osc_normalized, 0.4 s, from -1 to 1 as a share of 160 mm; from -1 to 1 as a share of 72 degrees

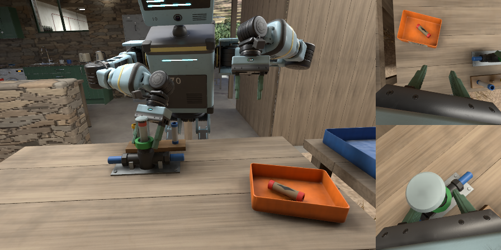R 622 -54 90, 55 -21 -81, -36 -93 -1, 70. L 541 273 223, 38 -5 -92, -14 -99 -1, 55. Camera 1199 157 380, -92 -11 -36, -11 99 -3

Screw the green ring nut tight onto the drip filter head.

[-0.003, -0.014, 0.000, 0.002, -0.008, 0.562, -0.28, 0.000, 0.000, 0.000, 0.000, 0.000, 0.000, 0.00]
